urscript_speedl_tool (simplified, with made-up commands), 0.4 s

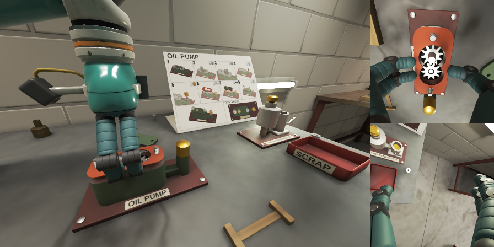R 403 -111 283, 19 82 53, 69 -50 53, 126, tips 0 -75 146, 12 74 147, -12 74 147. L -93 138 167, -1 100 0, -36 0 93, 44, tips 0 31 129, 12 -30 129, -12 -30 129. Base. Camera 1022, 0 39 92, 100 0 0

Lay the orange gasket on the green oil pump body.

right: speedl(in_tool([0.000, 0.000, 0.000, 0.00, 0.00, 0.00]), a=5)
right: rq_move(0)
right: set_thumb([0.000, 0.000, 0.000])
right: set_index([0.000, 0.000, 0.000])
right: set_middle([0.000, 0.000, 0.000])
left: speedl(in_tool([0.001, 0.000, -0.036, 0.00, 0.00, 0.00]), a=5)
left: rq_move(197)
left: set_thumb([0.000, 0.000, 0.000])
left: set_index([0.000, 0.000, 0.000])
left: set_middle([0.000, 0.000, 0.000])
set_base([0.000, 0.000, 0.000])
